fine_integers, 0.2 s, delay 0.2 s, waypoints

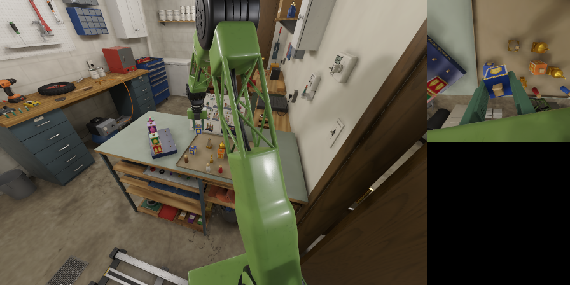R 820 65 171, 0 0 -100, -24 -97 0, 37. Base. Head -14 38. Camera 24 173 691, 77 -20 -61, -25 -97 0
82034,6503,17097,31160,-3795,-45,3696,0,0,0,-2504,6606

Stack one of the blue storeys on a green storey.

88317,14135,18809,31364,-2277,51,2718,0,2,-2,-2519,6601
